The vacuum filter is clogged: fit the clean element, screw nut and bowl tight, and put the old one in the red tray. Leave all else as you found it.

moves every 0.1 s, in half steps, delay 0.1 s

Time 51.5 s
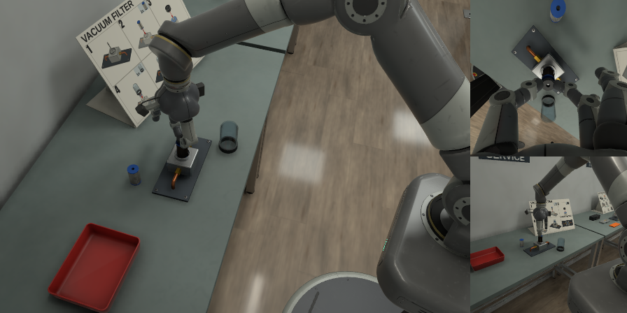C552 R472702426500600500443500582016t500478675i530595676m500518677r470599675e554584397

R499498502500396500500
R499498502500394500500e514512528
R500498500500394500500
R500498500500396500500
R500498500500398500500
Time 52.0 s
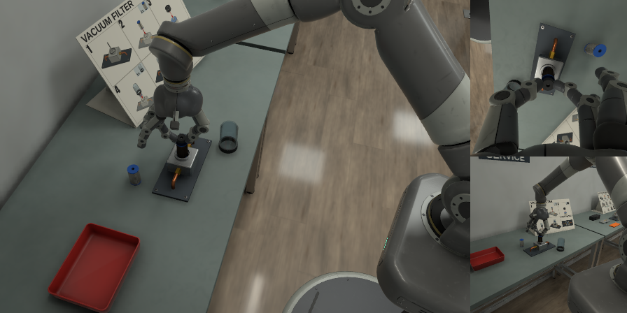C552 R473702425499600500400499496016t500478675i530595676m500518677r470599675e557586404

R500498500500400500500
R500498500501400498500
R500498500501400498500e509514521
R500498500500400500500
R502498501500402500500
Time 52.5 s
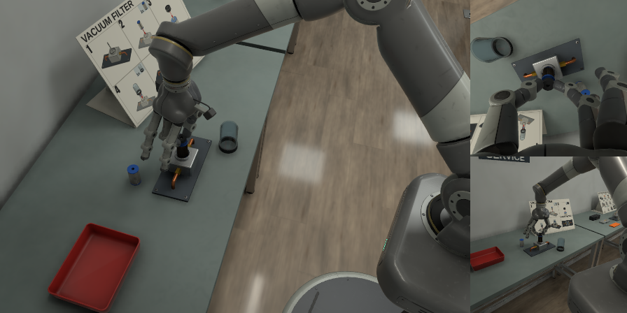C552 R473702425500600500447500415016t500478675i530595676m500518677r470599675e560589409

R500498500500402500500
R500498500500400500500
R502498501500400500500
R502498501500402500500e513522526
R500498500500430500500e514526528
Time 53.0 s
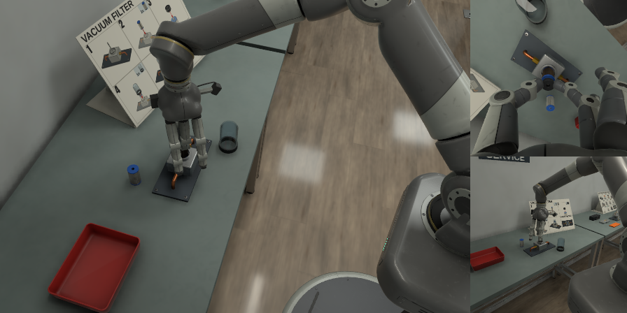C552 R473702425500600500539500408016t500478675i530595676m500518677r470599675e562592413

R500498500500472500500
hold
hold
hold
hold
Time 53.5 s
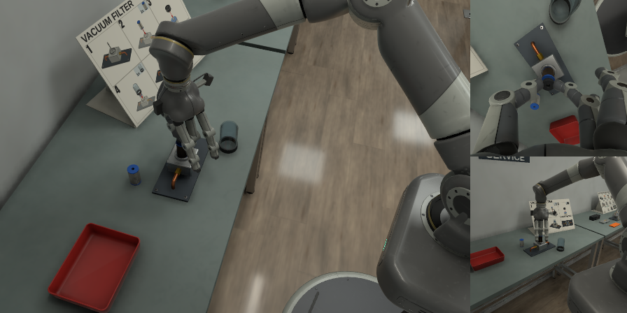C552 R473702425500600500565499424016t500478675i530595676m500518677r470599675e564596417

R500496500
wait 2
Rt500520492m500470486
Rt500505499m500492498
R500496500502506501500t500499500m500501500
R501496498502516501500t500498500m500502500
R501498498500548500500t500497499m500502499
R498500499500582500500t500497499m500502499e495494493
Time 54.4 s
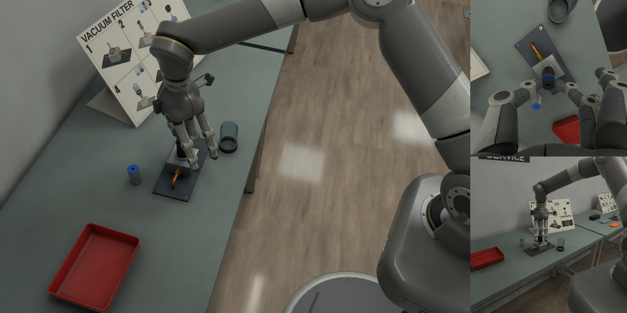C552 R473701425500600500561500421021t500476675i530595676m500521678r470599675e564595416

R498500499500596500500i500502499m500503500r500502499
R500500500500596500500m500502500
R500500500500596500500i500507497m500502500r500506497
R500500500500598500500t500499501i500517491m500502501r500513492
R499500502500600500500i500520488m500502501r500513492e495492488
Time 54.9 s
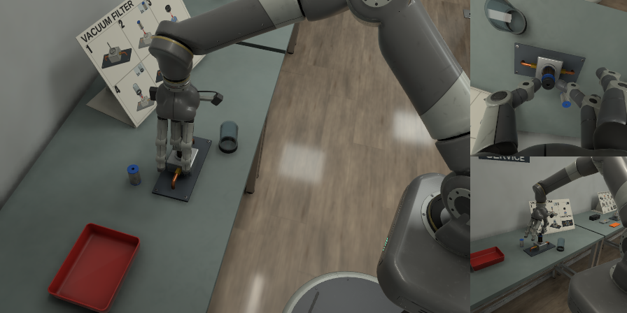C552 R473701425500600500479500402027t500473674i530598674m500523677r470602674e562592413

R500500500500600500500t500499501i500518488m500502501r500510493
R500500500500602500500t500499501i500512491r500508494
R500498500500602500500i500508494
R500498500500602500500r500505496
R501500503500602500500i500502498r500505496e493492487
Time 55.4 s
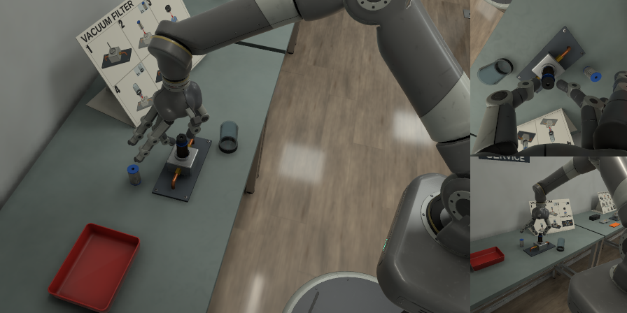C552 R472701425500600500408500462031t500472676i530622659m500526678r470617664e560589408

R501500503499602502500r500505495
R501500503500602500500i500501499r500505495
R501500498500600500500r500505496
R501500498500600500500i500505496
R502498501500602500500
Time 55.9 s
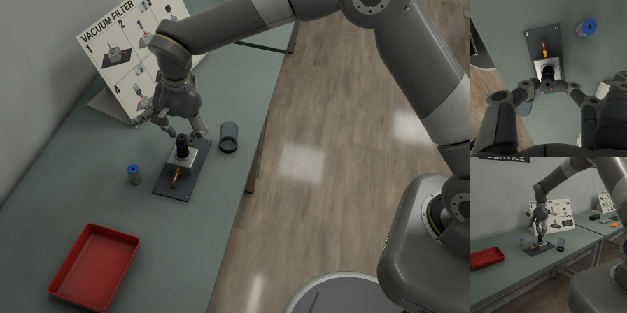C552 R472701426500600500417500556031t500472676i530622659m500526678r470620661e557586403

R502498501500602500500i500501499e492492482
R500500500500602500500
R500502500500602500500
R500500500502602501500
R503498499502600501500
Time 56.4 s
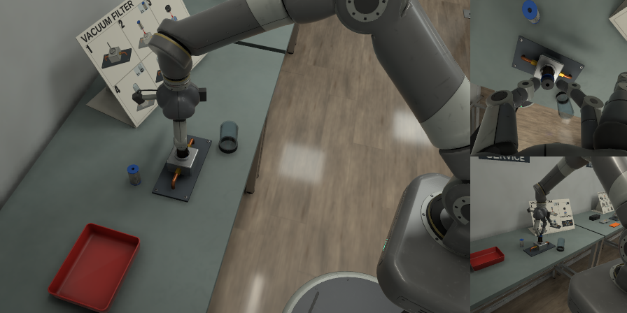C552 R473701426500600500500500600031t500472676i530625657m500526678r470625657e554584397

R503498499500602500500e491492479
R501500498500602500500
R500500500500602500500
R501500498500600500500
R501500498500600500500
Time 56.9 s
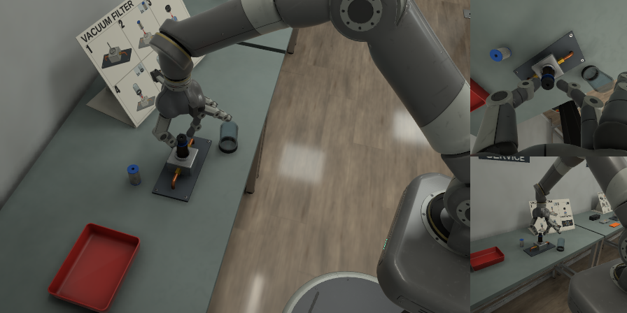C552 R473701426500600500583500555031t500472676i530624657m500526678r470625657e550582390

R500500500501602498500e487500474
R498500499501602498500
R499500497500600500500
R501500498500570500500
R500498500500528500500
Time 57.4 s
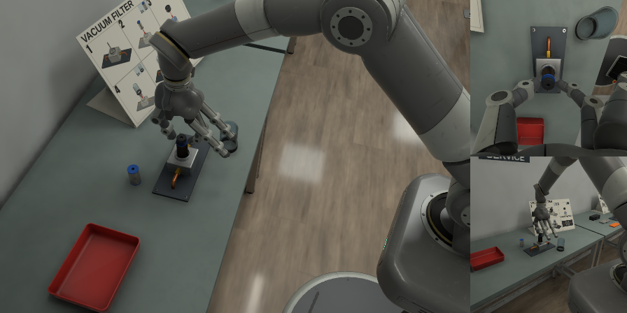C552 R473701425500600500592500462031t500472676i530624657m500526678r470625657e546582382

hold
R500500500
hold
hold
hold
R500502500
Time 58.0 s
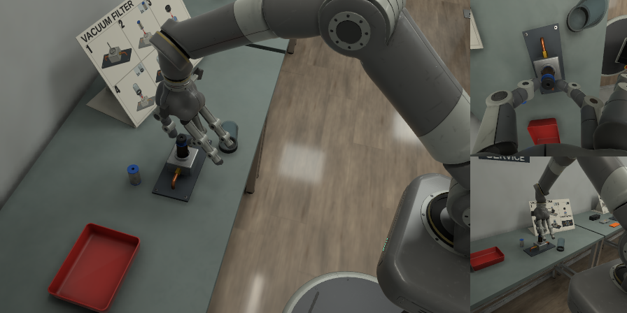C552 R473701425500600500587500451031t500472676i530624657m500526678r470625657e546582381

hold
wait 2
Rt500505500m500495500
hold
Rt500505500m500495500
Rt500501500m500495500
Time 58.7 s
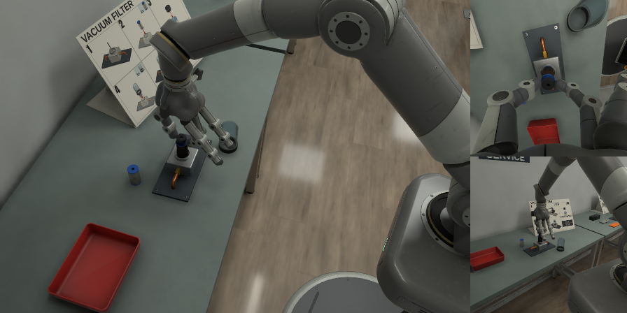C552 R473702425500600500587500451025t500474676i530624657m500523678r470625657e546582381

Rm500495500
Rt500509497i500498501m500487495r500498502
Rt500522491i500495504m500470485r500494505
Rt500533484i500493506m500457473r500493506
R500498500500488500500t500532484i500492506m500456473r500493506
R500498500500448500500t500532484i500492506r500492506
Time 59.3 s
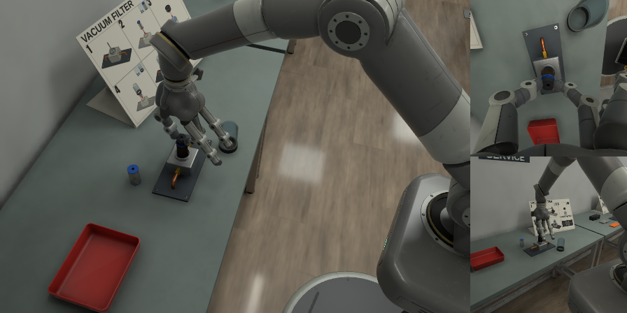C552 R473702425500600500587500451017t500478675i530620661m500518677r470620661e545582381

R502498501502412501500t500531485i500492506m500456474r500492506
R502496501502398501500i500492505r500492506e519498531
R502498501500396500500i500492505r500492505
R501498503500396500500i500492505r500494504
R501496503500396500500i500492505r500497502
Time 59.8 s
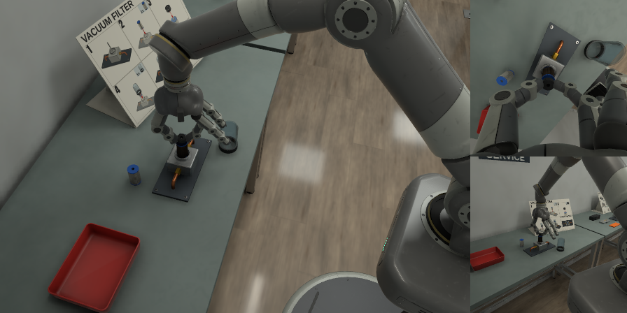C552 R473702425500600500597500525016t500478675i530607670m500518677r470609669e549582387

R501498503500398500500i500492504r500496502
R499498502499398502500r500498501
R499496502499396502500e518506533
R499498502500398500500i500497501r500497501
R499498502500398500500
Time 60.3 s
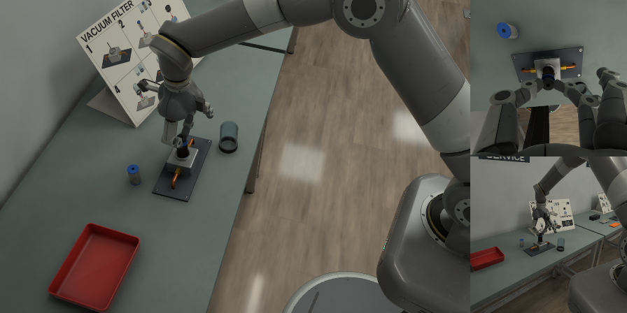C552 R473702426500600500532500595016t500478675i530597675m500518677r470604673e553583394

R499498502498398499500
R499498502498398499500r500496502
R499498502500396500500r500495502e516510529
R500498500499396502500
R500498500498396499500
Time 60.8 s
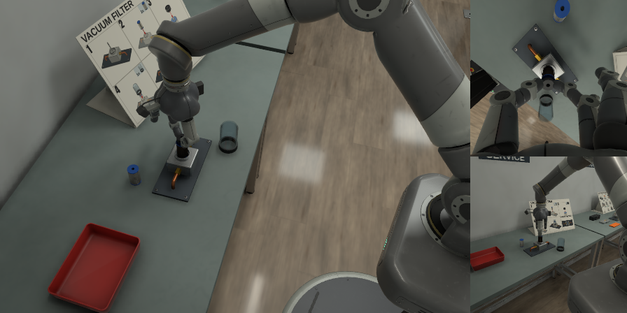C552 R473702426500600501438500579016t500478675i530595676m500518677r470598675e556586401

R498498499500398500500
R498498499500398500500
R498498499500396500500
R498498499498396499500e511514522
R501498498500400500500
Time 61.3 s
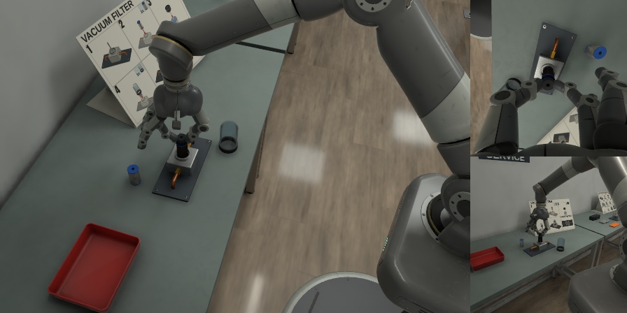C552 R472702425500600500400500491016t500478675i530595676m500518677r470595676e559588407

R501498498500402500500
R501498498501402498500
R501498498501402498500e508514518
R501498498500402500500
R501498498500402500500
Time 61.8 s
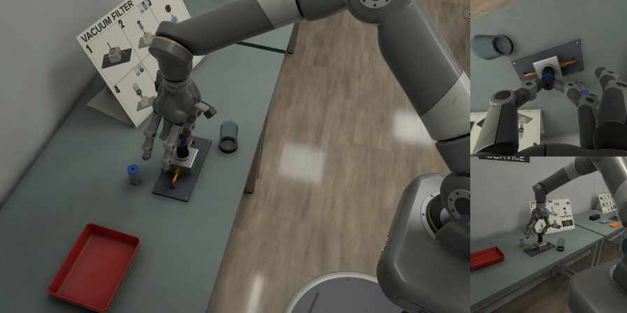C552 R473702425500600500450500414016t500478675i530595676m500518677r470595676e562592412

R501498498500402500500
R501498498500400500500
R503498499500402500500e507514516
R503498499501404498500
R502498501501432498500
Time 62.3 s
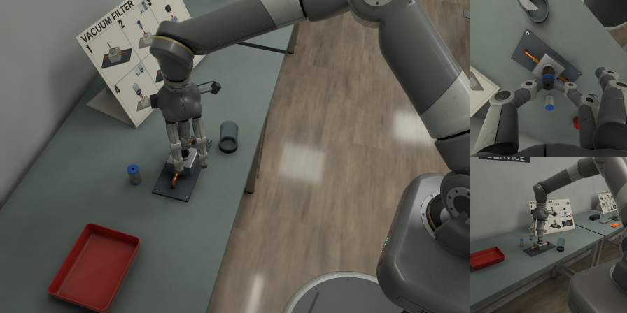C552 R473702425500600500541500409016t500478675i530595676m500518677r470595676e564595416

R500498500500472500500
hold
hold
hold
hold
R503496499
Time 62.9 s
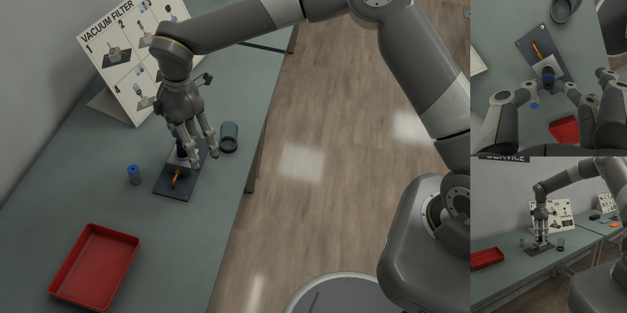C552 R473702425500600500566499425016t500478675i530595676m500518677r470595676e564596417

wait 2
Rt500521491m500469485r500499500
Rt500505498m500492497r500499500
R500496500500506500500t500499500m500501500r500501500
R500496500500516500500t500498500m500502500r500501500
R500498500502548501500t500497500m500503500
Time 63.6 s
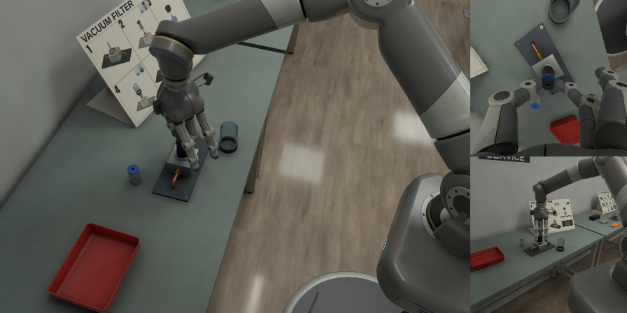C552 R473701425500600500564499423020t500476675i530595676m500520678r470595676e564596417

R501498498502580501500t500497500m500502500
R499498497500594500500m500502499e496492491
R500500500500598500500t500498499
R499500502500598500500t500499500i500511494m500503500r500511494
R499498502500598500500i500520489r500519489
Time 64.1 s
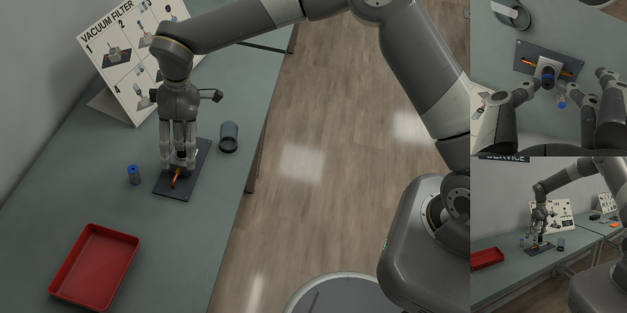C552 R473701425500600500490500401027t500473675i530595676m500523677r470596676e563593414

R498498499500598500500t500499501i500520488m500502501r500520488
R500500500500600500500i500517488r500517488e494492490
R500500500500602500500i500511492r500511491
R501500503500602500500i500508494m500501500r500507494
R500498500500602500500r500504497
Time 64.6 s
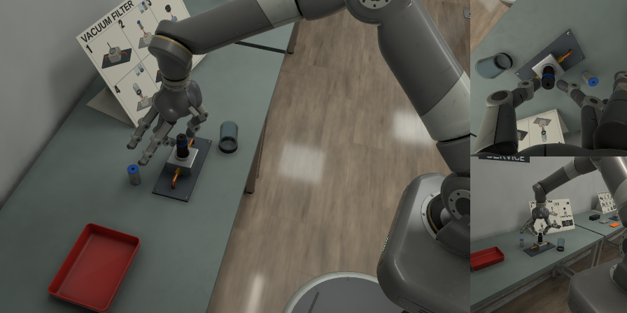C552 R472701425500600500413500451031t500472676i530622659m500526678r470621659e561590410

R500498500499602502500i500501499
R500500500499602502500
R500500500500600500500e493492484
R500500500500600500500i500502498
R502500501500602500500i500503497
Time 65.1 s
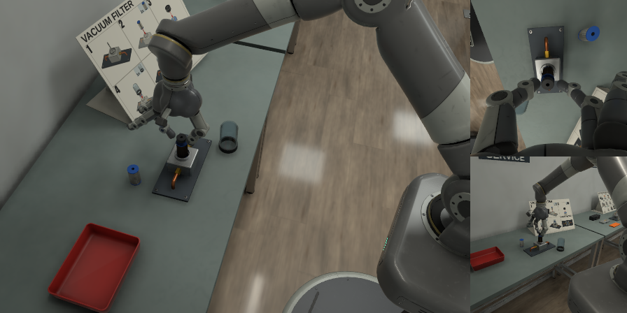C552 R472701425500600500411500545031t500472676i530622659m500526678r470624657e558587405

R502498501500602500500r500500499
R502498501500602500500
R502500501500602500500r500501499
R502500501500602500500i500504496e492492482
R500498500500602500500
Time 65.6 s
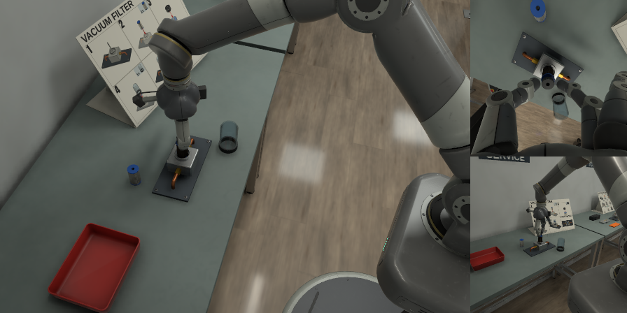C552 R473701426500600500489500599031t500472676i530622659m500526678r470625656e555584398

R500498500500602500500
R501500498502600501500
R501500498500600500500
R501500498500602500500e489496478
R500498500500602500500
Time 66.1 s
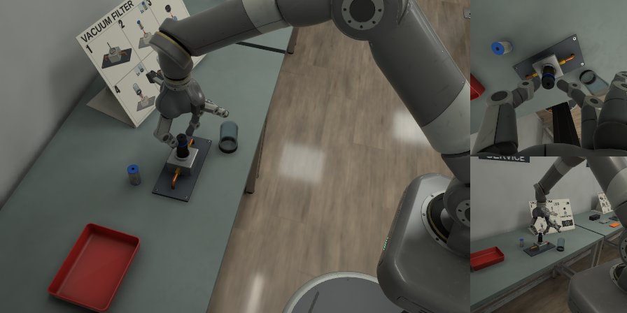C552 R473701426500600500576500565031t500472676i530622659m500526678r470625657e551582391

R501500498500602500500
R500498500501602498500
R500500500501600498500
R500500500500600500500e487500474
R501500498500570500500
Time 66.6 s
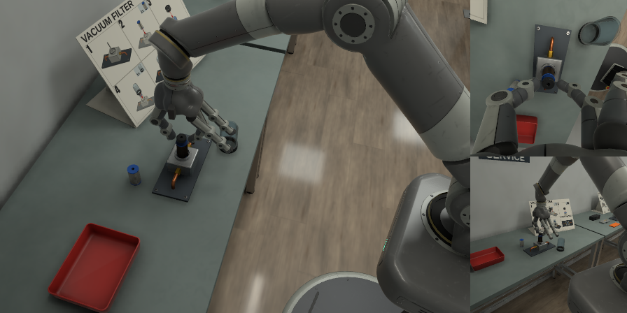C552 R473701425500600500596500473031t500472676i530622659m500526678r470625657e547582384

R500500500501528498500
hold
hold
hold
hold
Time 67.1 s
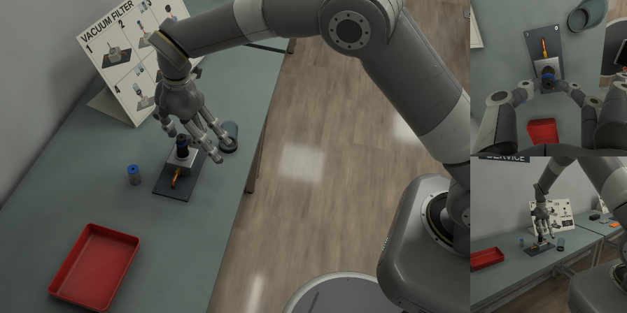C552 R473701425501600500588499452031t500472676i530622659m500526678r470625657e546582382

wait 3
Rt500505500i500502498m500495500
hold
Rt500505500
Rt500505500i500503497m500495500
Rt500501500m500495500
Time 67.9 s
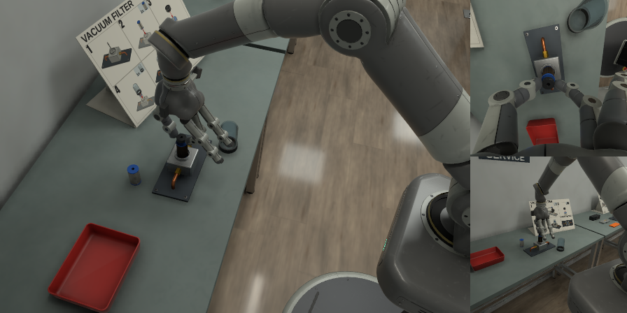C552 R473701425501600500588499452023t500475676i530621660m500522678r470625657e546582382

Rt500502500m500499500
Rt500506498i500502498m500493497r500497503
Rt500511496i500499501m500486494r500493506
R501502498500488500500t500514495i500495504m500482493r500493506
R503500499499450502500i500493505r500492506
R502500501499416502500i500492506m500482493r500492506
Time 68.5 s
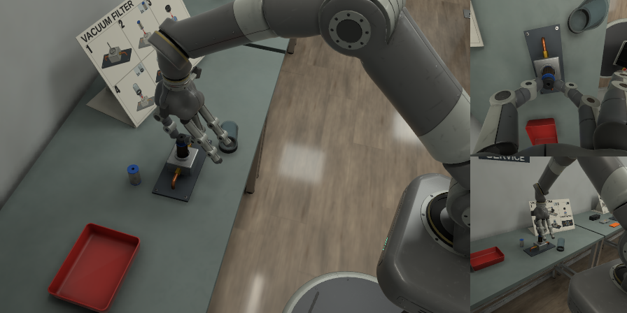C552 R473701425501600500590499455019t500477676i530618663m500519677r470619662e546582382

R502500501500404500500i500492505r500492506e517500530
R502500501500402500500i500492505r500492505
R502500501500402500500r500492505
R500500500500402500500i500494504r500492505
R499500502500402500500i500494503m500483494r500492505
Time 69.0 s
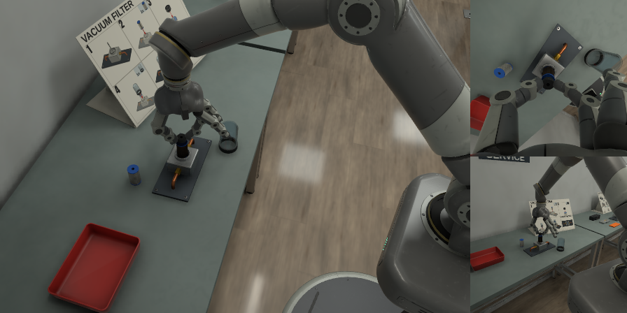C552 R473701425500600500591500540018t500477676i530606671m500519677r470607670e550582389

R499500502500402500500
R499500502500404500500e517506530
R499500502500404500500t500513495i500497501
R499500502497402501500i500496502
R499500502498402499500
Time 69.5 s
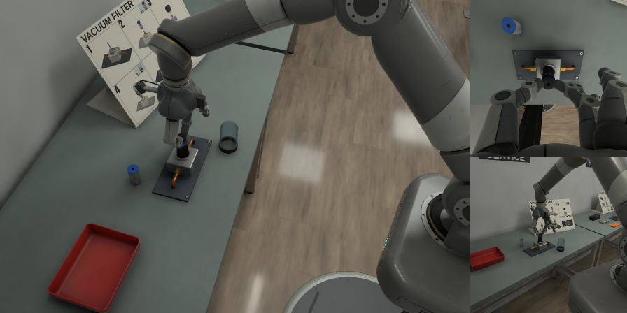C552 R473701426500600501522499598018t500478676i530599674m500519678r470600675e554583396

R499500502500402500500i500497501
R499500502500402500500
R499500502500404500500e513510526
R498500499500404500500
R500500500500402500500
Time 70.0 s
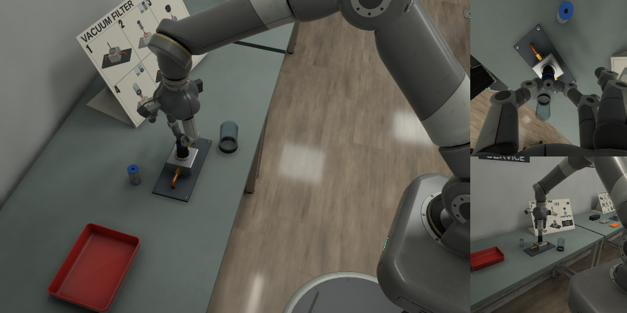C552 R472701426500600500434500575018t500478676i530595676m500519678r470600675e557586402

R500500500500402500500
R498500499498402499500
R498500499498416499500
R500500500500452500500
hold
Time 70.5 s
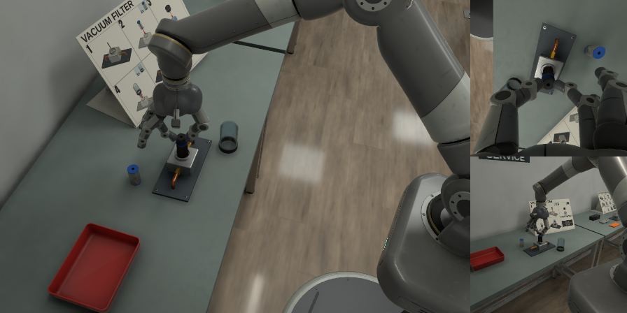C552 R472701425500600500400500495018t500478676i530595676m500519678r470600675e559588407

hold
hold
R500498500e504502505
R500494500500498500500
R502494501500496500500
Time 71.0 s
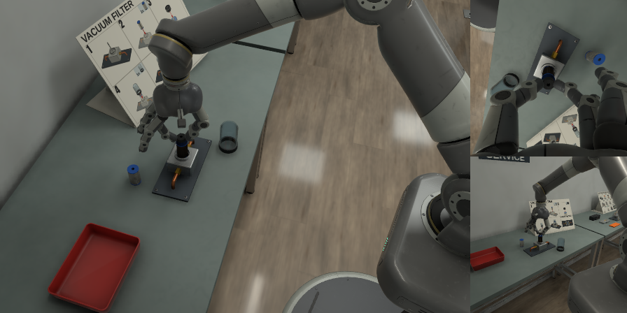C552 R472700425500600500401500488018t500478675i530595676m500519678r470600675e560588407

R500492500500496500500
R501492498500494500500
R500486500500490500500
R500482500500488500500
R500480500500488500500
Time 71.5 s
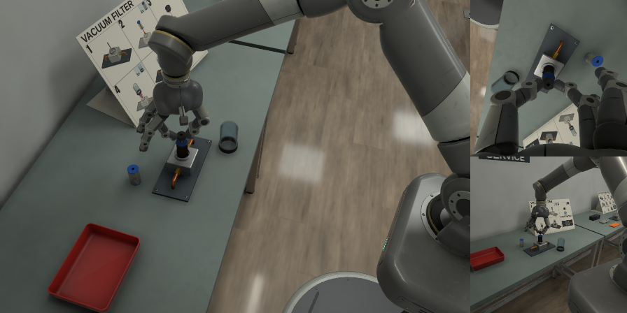C552 R473698425500600500402500482018t500478675i530595676m500519678r470600675e561587407

R502484501500488500500
R502492501
R500498500
hold
Rt500512496m500482492
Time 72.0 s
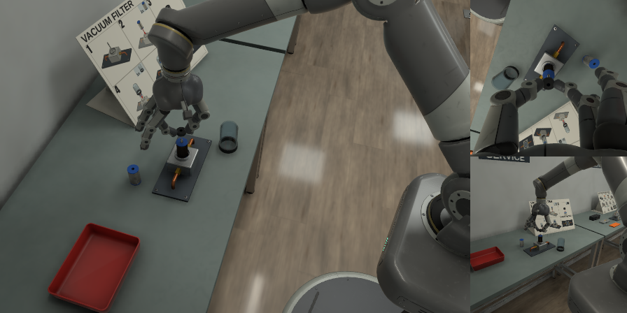C552 R473695425500600500403500475018t500478675i530595676m500519678r470600675e562586407

R500500500500506500500
R500500500500540500500
R500500500500576500500
R500498500500592500500
R502498501500594500500e493492487
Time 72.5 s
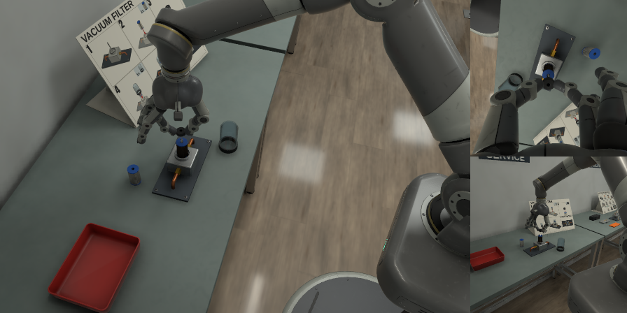C552 R473695425500600500400500505018t500478675i530595676m500519677r470600675e560585405

R502500501500594500500
R502500501500588500500
R501490498499558502500
R506482497499528502500
R517484494500516500500
